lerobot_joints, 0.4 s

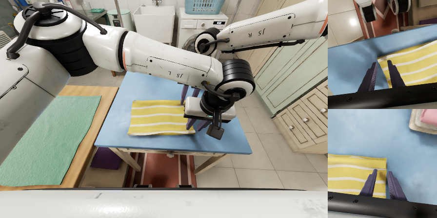R joints 117 22 -126 92 -61 63 59, 489 -108 843, 0 7 -100, -7 -100 -7, 32. L joints 102 -11 -99 91 -87 83 -86, 356 -118 843, 16 5 -99, 11 99 6, 32. Torso joints 268. Base. Head 0 52. Camera 145 0 1230, 61 0 -79, 0 -100 0
{"right_j1.pos": 116.8, "right_j2.pos": 22.5, "right_j3.pos": -126.4, "right_j4.pos": 91.8, "right_j5.pos": -61.4, "right_j6.pos": 63.0, "right_j7.pos": 58.8, "right_grip.pos": 25, "left_j1.pos": 102.1, "left_j2.pos": -10.7, "left_j3.pos": -98.9, "left_j4.pos": 90.9, "left_j5.pos": -86.7, "left_j6.pos": 83.1, "left_j7.pos": -85.8, "left_grip.pos": 25, "t1.pos": 267.9, "forward.pos": 0.0, "left.pos": 0.0, "turn_left.pos": 0.0, "pan.pos": 0.1, "tilt.pos": 52.1}

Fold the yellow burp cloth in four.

{"right_j1.pos": 115.8, "right_j2.pos": 22.4, "right_j3.pos": -127.0, "right_j4.pos": 92.6, "right_j5.pos": -62.5, "right_j6.pos": 61.4, "right_j7.pos": 59.6, "right_grip.pos": 25, "left_j1.pos": 101.0, "left_j2.pos": -10.8, "left_j3.pos": -100.1, "left_j4.pos": 91.1, "left_j5.pos": -87.8, "left_j6.pos": 82.0, "left_j7.pos": -85.4, "left_grip.pos": 25, "t1.pos": 267.8, "forward.pos": 0.0, "left.pos": 0.0, "turn_left.pos": 0.0, "pan.pos": 0.1, "tilt.pos": 52.1}
